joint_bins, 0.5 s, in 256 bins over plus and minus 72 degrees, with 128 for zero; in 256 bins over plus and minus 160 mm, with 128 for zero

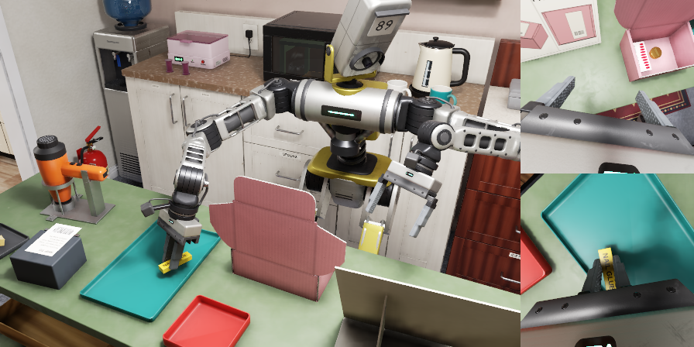R joints 79 26 -70 57 -124 84 53, 652 -244 39, 33 -15 -93, -41 -91 0, 21. L joints 93 71 -77 126 -97 72 31, 442 221 156, 51 -25 -82, -45 -89 0, 110. Torso joints 317. Base. Camera 1337 323 770, -78 -37 -50, -42 91 -2

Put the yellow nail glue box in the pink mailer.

127 156 134 188 137 150 148 26 128 128 128 128 128 128 128 255 128 128 128 128
